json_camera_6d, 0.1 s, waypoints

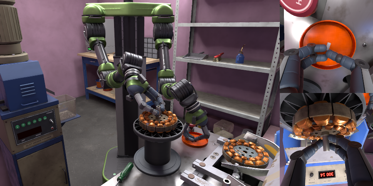R 62 60 674, 62 74 -26, 62 -26 74, 8, tips 0 -14 146, 12 12 147, -12 9 147. L 235 210 850, 0 95 32, 87 15 -46, 0, tips 0 7 129, 12 -8 131, -12 -4 129. Camera 480, 0 -94 -33
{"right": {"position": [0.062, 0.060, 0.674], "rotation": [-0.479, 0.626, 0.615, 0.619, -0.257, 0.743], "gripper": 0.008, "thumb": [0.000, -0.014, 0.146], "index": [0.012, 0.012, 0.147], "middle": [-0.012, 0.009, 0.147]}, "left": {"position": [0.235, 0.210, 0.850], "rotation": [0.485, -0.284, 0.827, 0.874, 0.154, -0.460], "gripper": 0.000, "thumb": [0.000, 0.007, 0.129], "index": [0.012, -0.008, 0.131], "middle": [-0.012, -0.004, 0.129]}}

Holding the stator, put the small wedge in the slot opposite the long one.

{"right": {"position": [0.062, 0.059, 0.676], "rotation": [-0.475, 0.624, 0.620, 0.626, -0.256, 0.737], "gripper": 0.000, "thumb": [0.000, -0.006, 0.143], "index": [0.012, 0.008, 0.146], "middle": [-0.012, 0.007, 0.146]}, "left": {"position": [0.235, 0.196, 0.846], "rotation": [0.485, -0.284, 0.827, 0.874, 0.155, -0.460], "gripper": 0.000, "thumb": [0.000, 0.005, 0.128], "index": [0.012, -0.005, 0.130], "middle": [-0.012, -0.005, 0.130]}}
